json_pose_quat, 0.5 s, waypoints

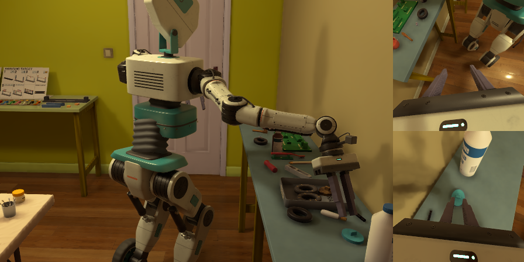R -193 -882 65, -35 -44 -83, -78 62 0, 24. L 469 129 95, -33 -47 -82, -82 57 0, 72. Base. Camera -1231 -1084 608, 78 55 -30, 58 -81 1
{"right": {"position": [-0.193, -0.882, 0.065], "rotation": [0.264, 0.414, -0.862, 0.128], "gripper": 0.024}, "left": {"position": [0.469, 0.129, 0.095], "rotation": [0.266, 0.441, -0.845, 0.141], "gripper": 0.072}, "base": [0.000, 0.000, 0.000]}

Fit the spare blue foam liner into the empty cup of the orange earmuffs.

{"right": {"position": [-0.207, -0.904, 0.028], "rotation": [0.264, 0.410, -0.864, 0.127]}, "left": {"position": [0.470, 0.129, 0.095]}}
